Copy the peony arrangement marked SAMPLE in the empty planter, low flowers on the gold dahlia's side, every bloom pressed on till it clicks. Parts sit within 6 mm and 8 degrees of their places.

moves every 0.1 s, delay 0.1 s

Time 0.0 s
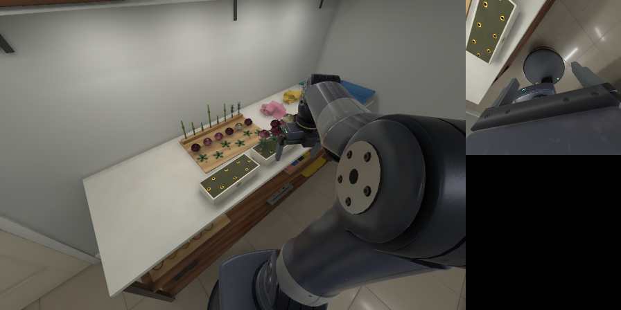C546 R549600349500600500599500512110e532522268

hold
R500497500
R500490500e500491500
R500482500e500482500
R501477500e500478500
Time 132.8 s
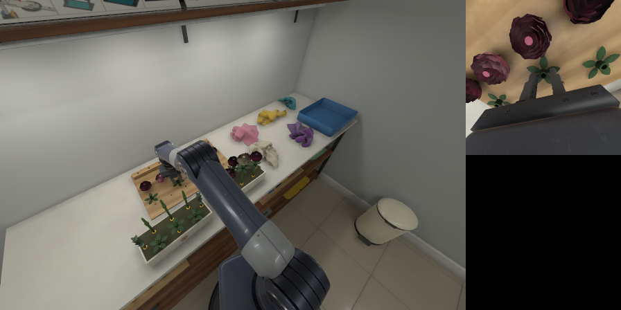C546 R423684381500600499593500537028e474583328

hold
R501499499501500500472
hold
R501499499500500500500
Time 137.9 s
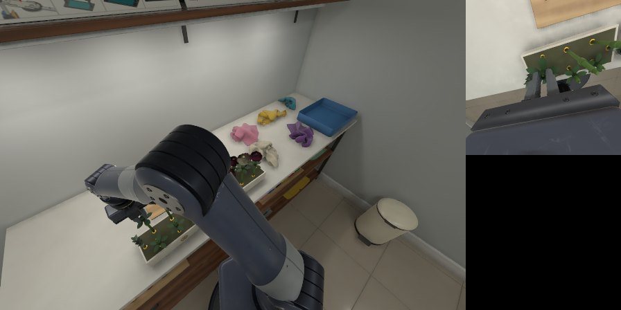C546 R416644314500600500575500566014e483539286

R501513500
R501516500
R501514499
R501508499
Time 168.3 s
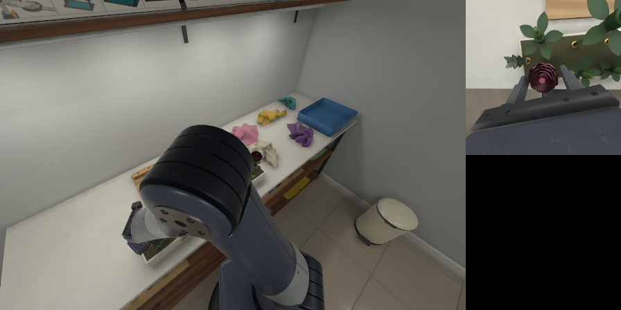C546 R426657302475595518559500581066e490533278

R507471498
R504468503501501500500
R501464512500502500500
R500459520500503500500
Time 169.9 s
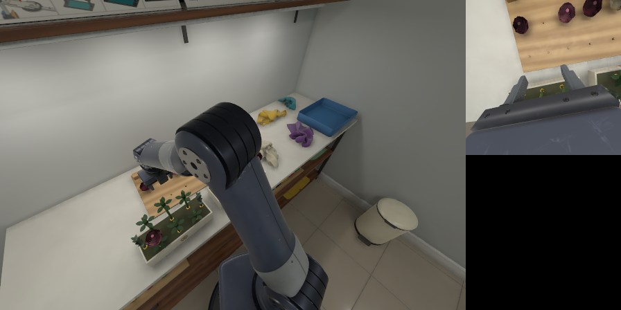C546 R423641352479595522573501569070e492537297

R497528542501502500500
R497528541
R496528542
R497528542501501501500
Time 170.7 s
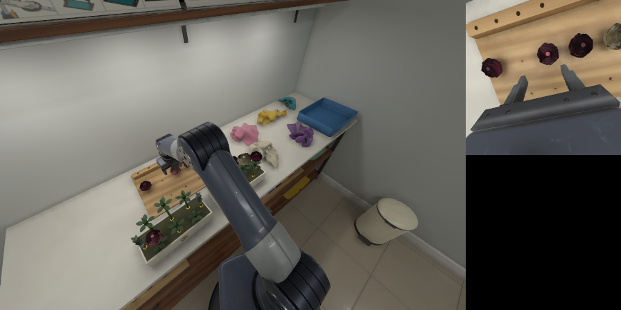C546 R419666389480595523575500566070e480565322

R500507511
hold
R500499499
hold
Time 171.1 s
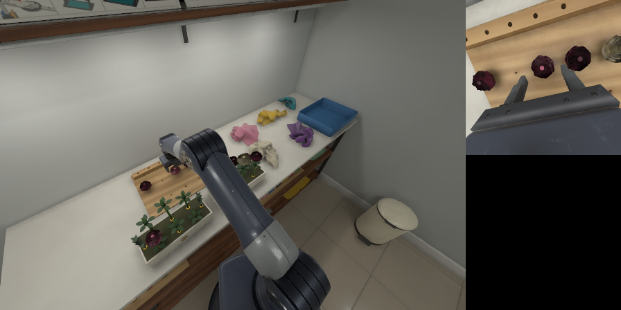C546 R419670395480595523575500566070e479571326

R500501500
R499509502
R497518504
R496520504
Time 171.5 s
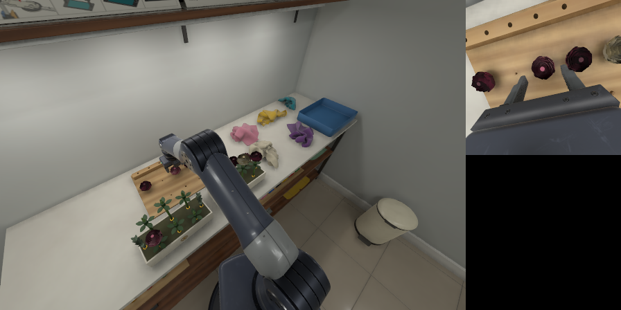C546 R418672396480595523575500566070e479573327

R496517504
R497514503
R498513503
hold
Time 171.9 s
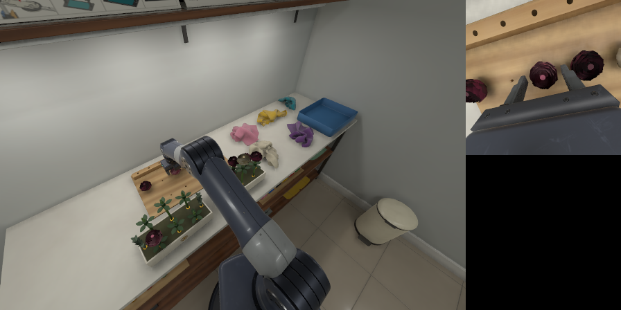C546 R416680398480595523575500566070e476581329

R501502500
hold
R501499499500500500460
R501498499500500500460
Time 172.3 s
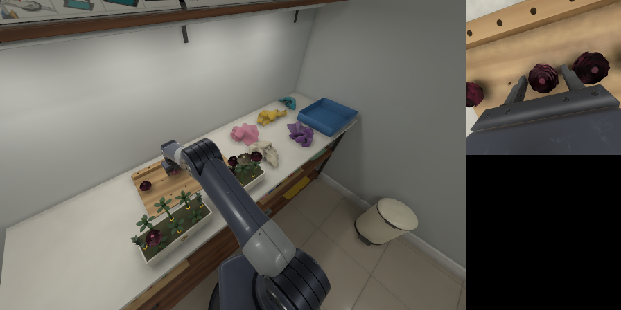C546 R416683398480595523575500566070e476583330

R501498499501500500460
R501499499501500500460
R501499499500499500490
R501499499500499500490
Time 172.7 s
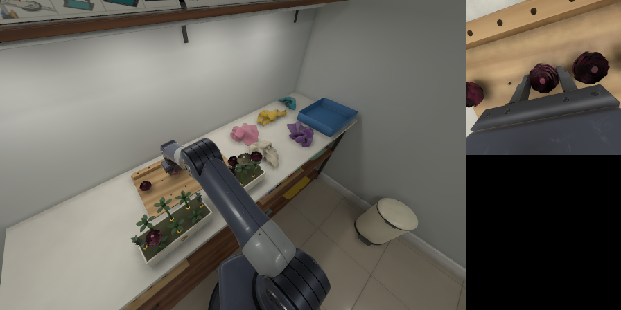C546 R416682398480595524576500566054e476582330

R501497500500500500490
R501489499
R501480498
R505476492500501501500
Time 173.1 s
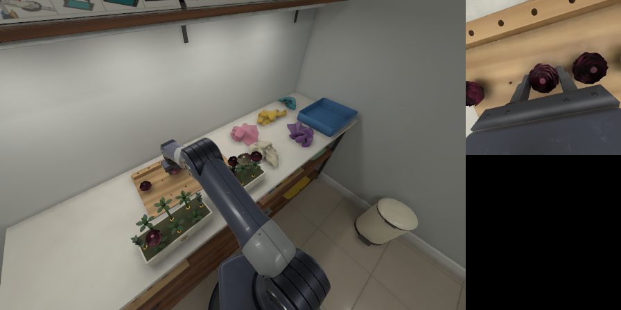C546 R416681398480595523575500566054e476581330

R509475485500502500500
R514472476500503500500
R519470469500503500500
R522468465500503500500
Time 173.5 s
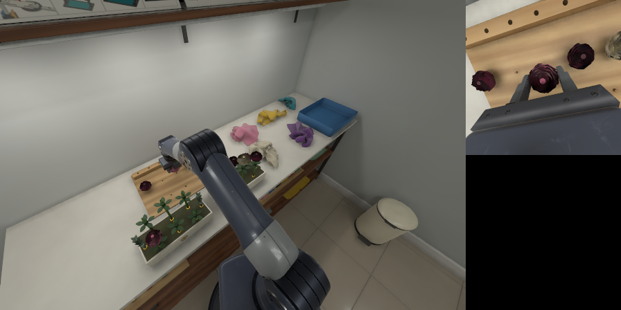C546 R419670392480595524577500564054e479569325

R521468464499504500500
R521468464499504499500
R521468465499503499500
R521468464500503500500
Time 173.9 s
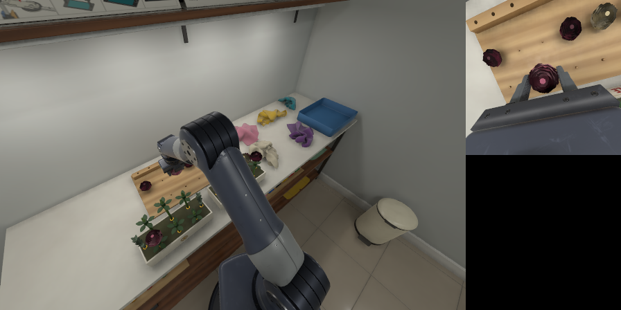C546 R427658379481595525580500560054e487550313

R521468464500503500500
R521468464499503500500
R521468464499504500500
R522471464500503499500
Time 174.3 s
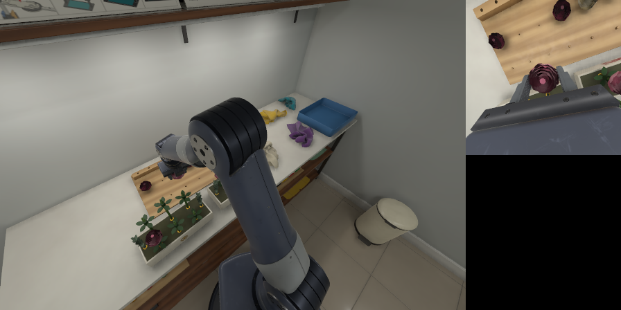C546 R437642362482595526583500556054e497536299

R523476462500503499500
R524485459499503500500
R524497459499502500500
R522514463500502500500
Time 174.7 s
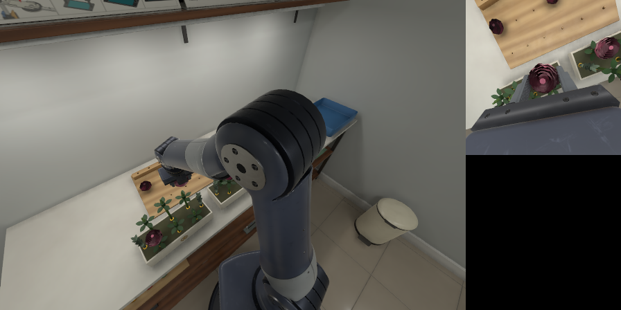C546 R447632345484595527585500552054e509527285

R518526469
R514527477499501500500
R510520484
R506510491
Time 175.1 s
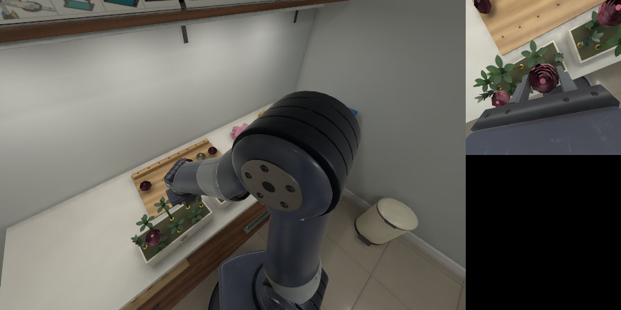C546 R455641332484595527587500550054e512525280

hold
hold
hold
R500512501
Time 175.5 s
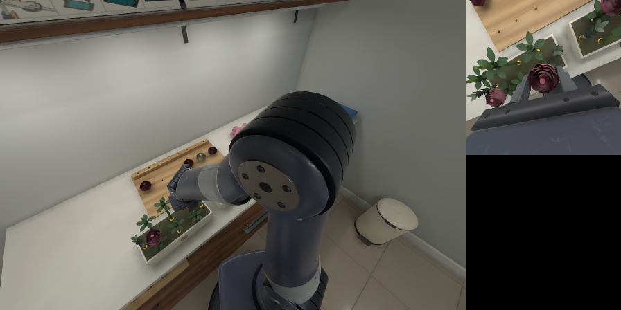C546 R456644329485595526587500550054e511525280

R500523501
R500522501
R501516501
R502512500
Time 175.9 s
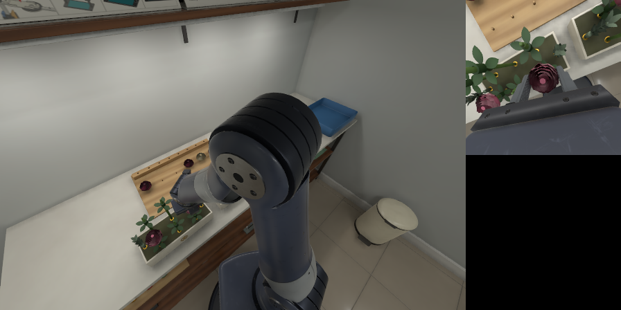C546 R456651330485595526587500550054e506527284

R501509499
R501505499
hold
hold
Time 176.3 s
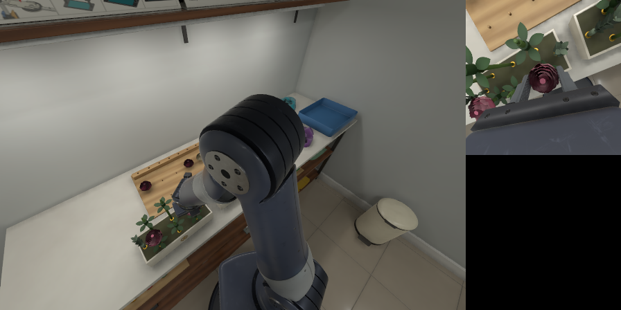C546 R456656330485595527587500550054e503529287

hold
R501503500
R501507500
R501509500
R501511500
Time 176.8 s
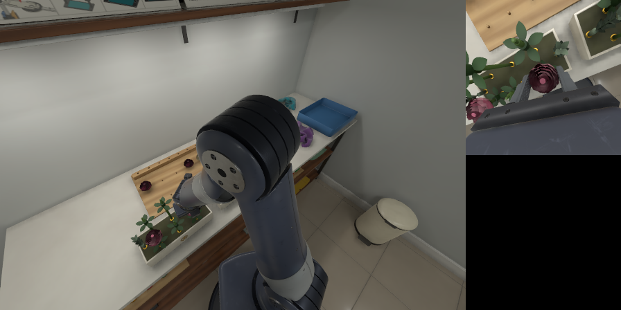C546 R456657330484595527587500550054e502530287

hold
hold
R502505499
R502501499
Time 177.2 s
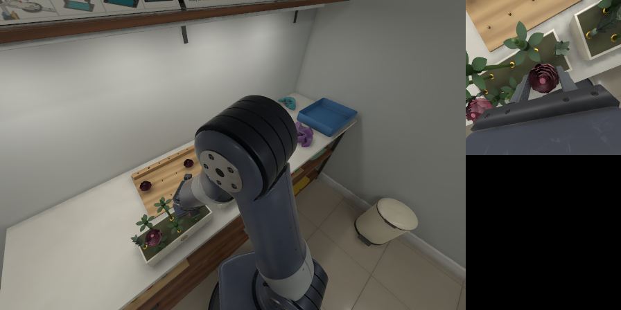C546 R455657330484595528587500550054e501530288

R501500500
R501500500499500500512
hold
R501500500500500500500
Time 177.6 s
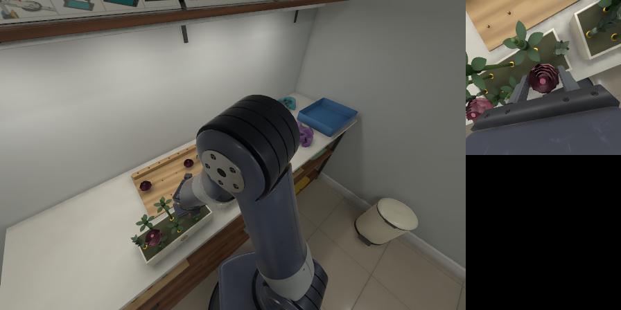C546 R456657330484595527587500550059e502530287

hold
R501497499
R503487496
R505477495500500500504
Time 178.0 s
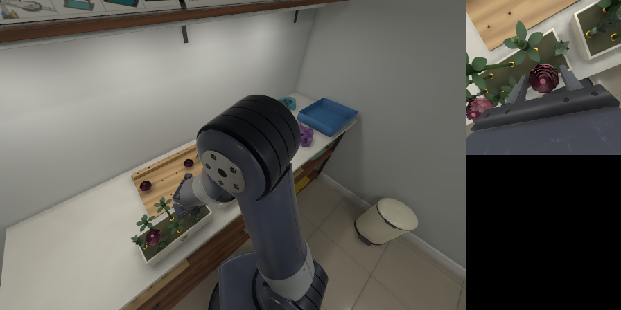C546 R456656330485595526587500550066e502529287

R505472498500501500500
R504471504500502500500
R504468516500503500500
R504467528500504500500
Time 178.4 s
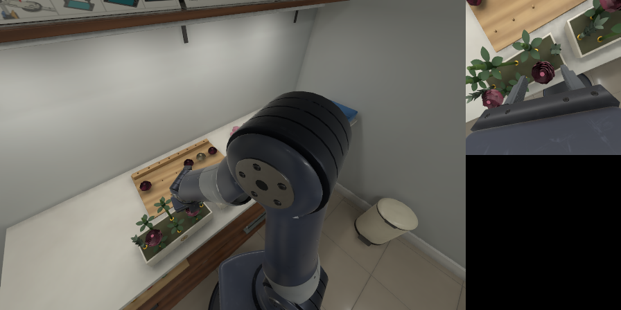C546 R457644330485595527588500548070e511525281

R505477539500504500500
R505488547500505500500
R505497551500505499500
R505504550501504499500
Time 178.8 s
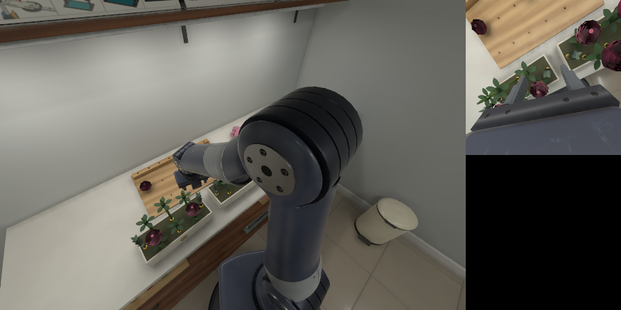C546 R459635345486595527590501543070e514525284

R505509550501504500500
R505511549501503500500
R505514548501503500500
R504515547
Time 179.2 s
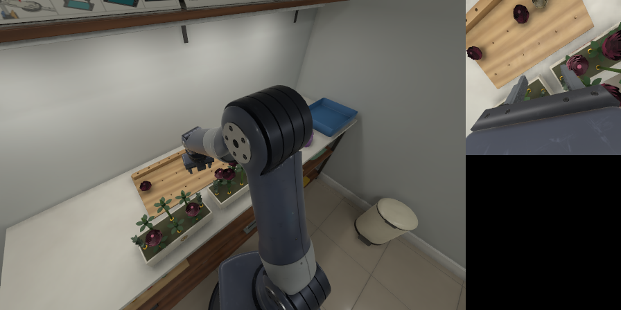C546 R461639370489595528593500538070e508531297

R504517547
R505519546501501500500
R505521545
R504522544
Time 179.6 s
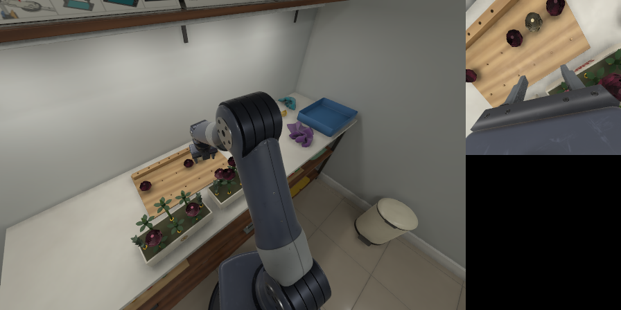C546 R462648391489595529593500536070e504540313

R504522544
R504523545
R504523544
R504523543
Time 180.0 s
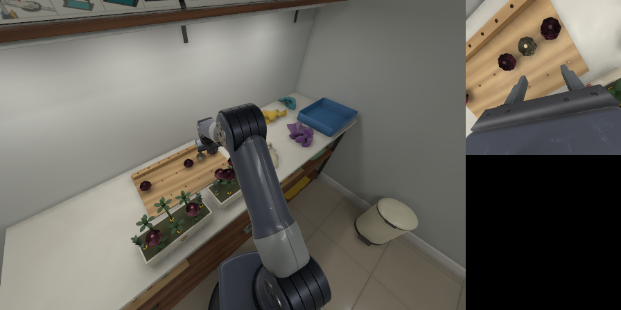C546 R464658411489595529593500536070e502554327

R504522542
R503521541500499501500
R503516533
R503512523501499500500
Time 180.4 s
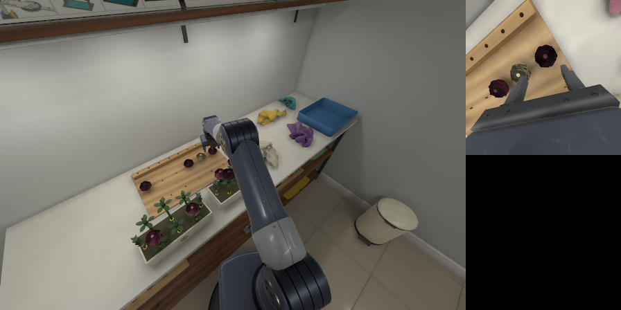C546 R465668429489595528593500536070e501572340

R501505511
R501501503
hold
hold
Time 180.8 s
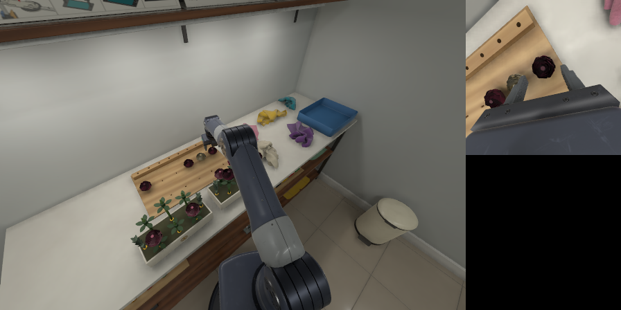C546 R466670433489595529593500537070e501580344

hold
hold
R500498499
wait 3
R500510502
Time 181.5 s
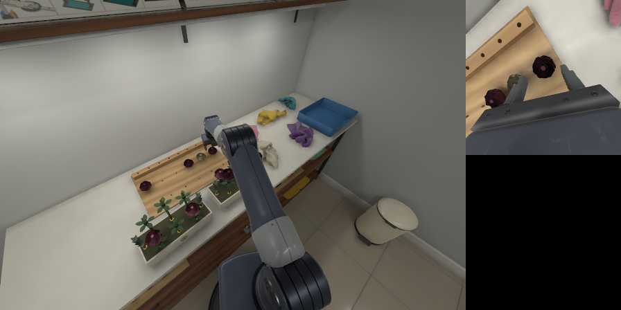C546 R465670433489595529593500537070e501580344

R499520505
R498521506
R499516505
R499514504
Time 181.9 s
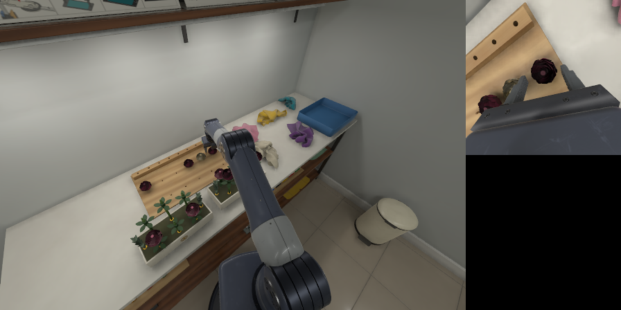C546 R465677435489595529593500537070e500586346

R499513503
R500508501
hold
hold
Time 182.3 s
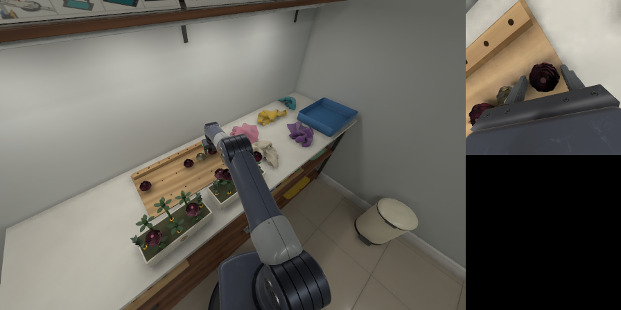C546 R464682437489595529593500537070e500592347

R501499499500500500460
R501499500500500500460
R501499499500500500460
R501499499500500500460
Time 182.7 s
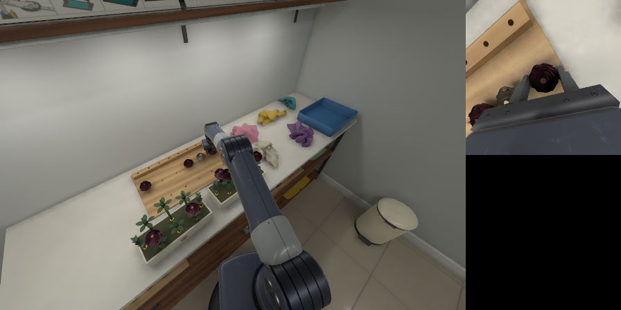C546 R464682437489595529593500537054e500592348

R500499499500500500490
R500499499500500500490
R501497499500500500490
R501489499
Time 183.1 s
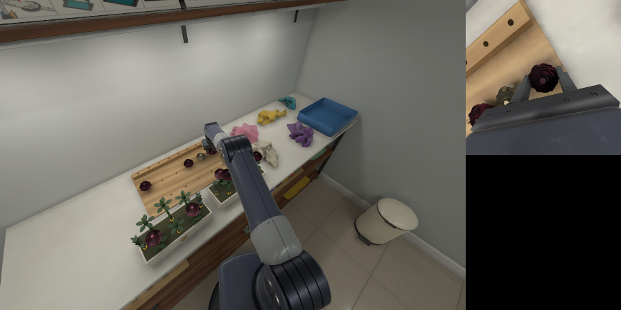C546 R464682437489595529593500537053e500592348

R501479498
R500473493
R498472486
R495472474500498501500
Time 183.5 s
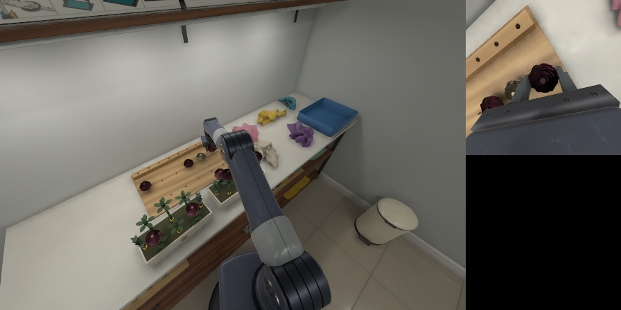C546 R464675436489595529593500537053e500586346

R494472462500497500500
R493474455500497500500
R492477453499497500500
R492478452499497500500
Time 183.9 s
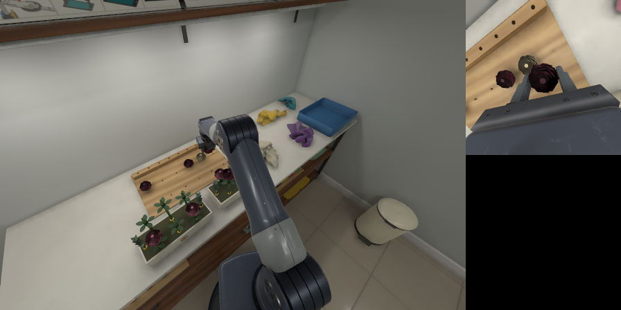C546 R461662419487595529591500541053e500567337

R492479452499496500500
R491478451500496500500
R491478451500496500500
R492478452499495500500
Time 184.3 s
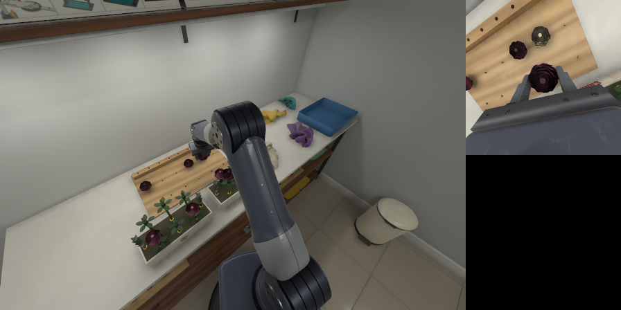C546 R456653398486595528589500546053e500550323

R492479453499495500500
R492479453499495500500
R492479453500494500500
R492479453500494500500
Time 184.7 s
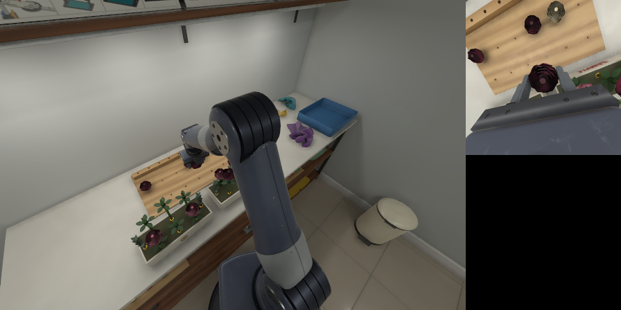C546 R453644377484595527585500552053e502538308

R491479453499494500500
R491479452499493500500
R491479452499492500500
R492480453500492500500
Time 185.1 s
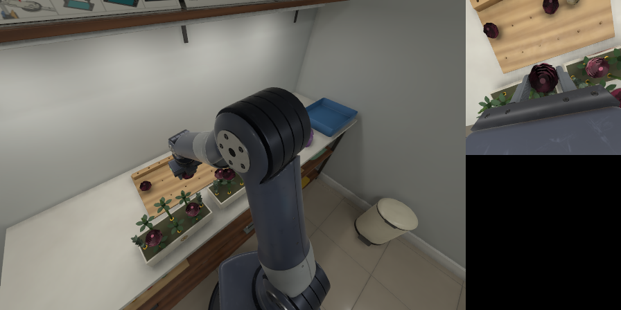C546 R449636359482595525580500560053e506530293

R492483452500491500500
R491488450499490500500
R490494449499490500500
R491506453499490500500
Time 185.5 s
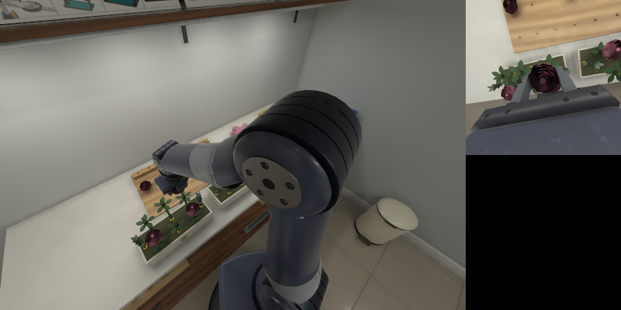C546 R444629334478595522570499571053e513525281

R492516458499490501500
R494518466499492501500
R496514476500495500500
R498508488500497500500
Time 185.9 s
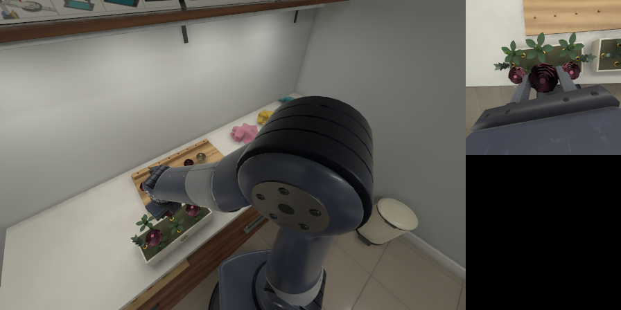C546 R441635317475595519560500580053e513524276

R500502497
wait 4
R501500500
R501500501
hold
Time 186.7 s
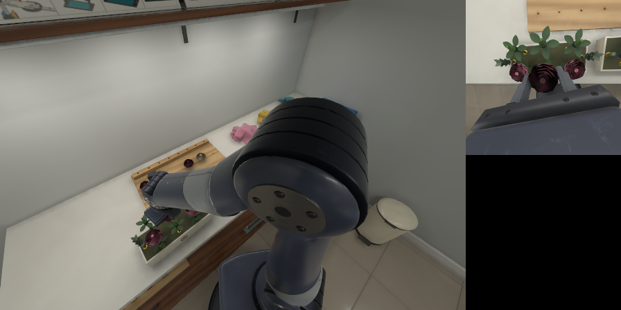C546 R441636316475595518559500581053e512524276

hold
hold
R501511500
R501522499
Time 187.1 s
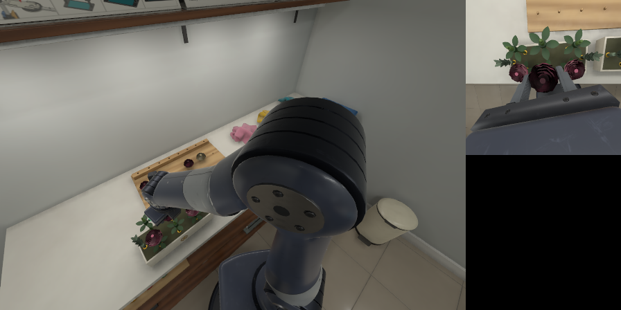C546 R441636316475595518559500581053e512524276

R500523500
R501517500
R502512500
R501508500
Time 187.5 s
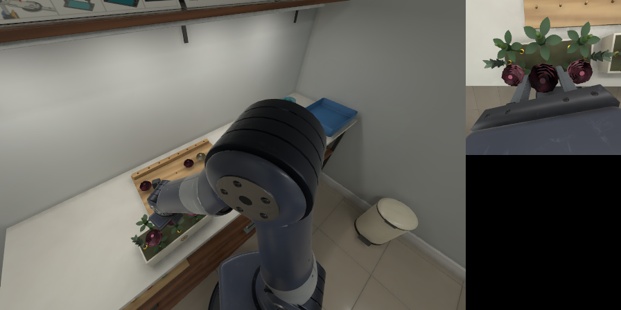C546 R440646316475595518559500581053e506526279

R501504500
hold
hold
R501504500
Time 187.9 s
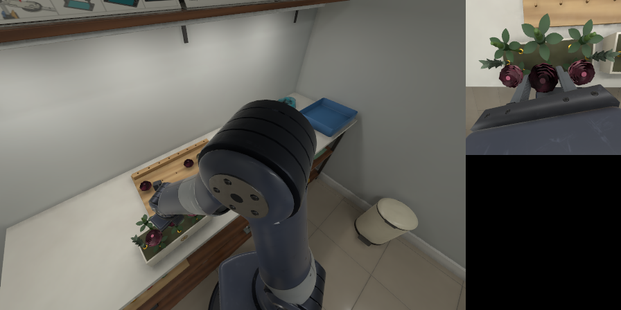C546 R440648316475595518559500581053e504527280

R501508500
R501509500
R502511499
R502511499
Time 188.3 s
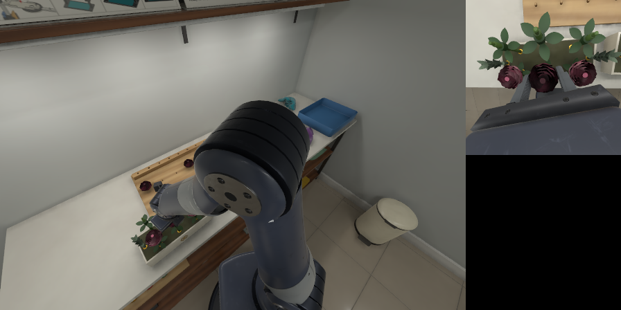C546 R440649316474595519559500581053e502528281

hold
hold
R502505500
R502501500
R501500500
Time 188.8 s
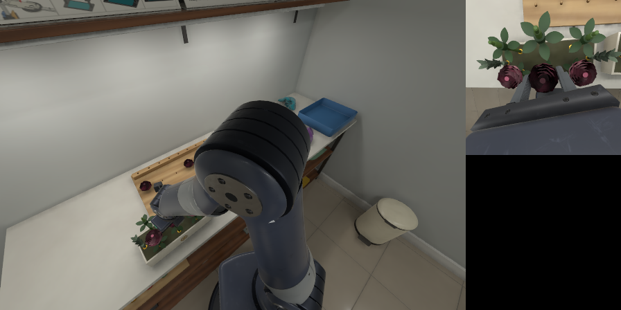C546 R440649316474595519559500581053e503528280

R501500500499500499513
hold
hold
hold
